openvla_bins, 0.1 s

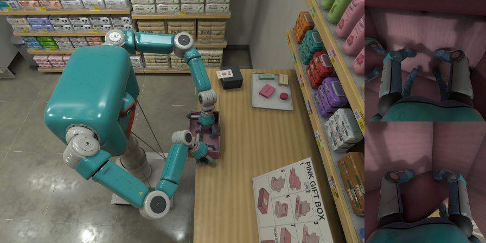R 134 173 1073, 63 47 62, 47 41 -78, 51, tips 0 -35 124, 30 0 123, 0 29 123, -30 0 123. L 125 57 1157, 4 78 62, -70 -43 58, 50, tips 0 32 123, 32 0 123, 0 -32 123, -33 0 123. Base. Camera 1891, -5 -54 -84

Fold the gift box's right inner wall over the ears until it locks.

127 125 125 127 129 127 91 128 133 126 123 128 126 128 123 126 132 128 126 128 128 128 128 128 128 112 128 128 128 128 128 128 128 128 128 129 128 128 128 128 128
